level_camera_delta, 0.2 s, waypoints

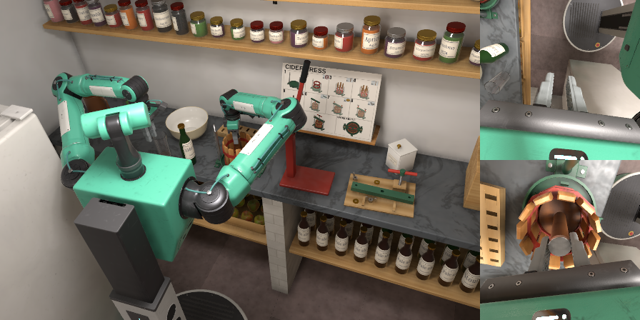R -146 1173 1431, 0 100 -1, -8 -1 -100, 31. L -439 941 1205, 2 100 -1, -45 0 -89, 21. Base. Camera 1341, -7 67 74, 99 11 0

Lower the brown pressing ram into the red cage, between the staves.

R500499500500499500513 L501500500501499501500 B499501500
